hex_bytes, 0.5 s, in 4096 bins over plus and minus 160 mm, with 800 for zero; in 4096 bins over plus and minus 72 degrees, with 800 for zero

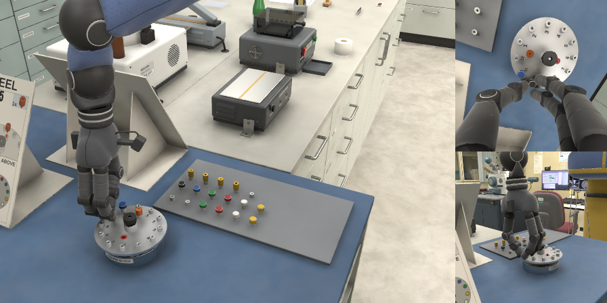R -234 587 706, -2 100 -10, -16 -10 -98, 5, tips 0 -15 177, 15 16 179, -15 9 177. Base. Camera 659, 0 55 84, 100 0 0

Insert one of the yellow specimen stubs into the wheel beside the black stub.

800800800800800800E698007C580280082E7FD80086680C800800800
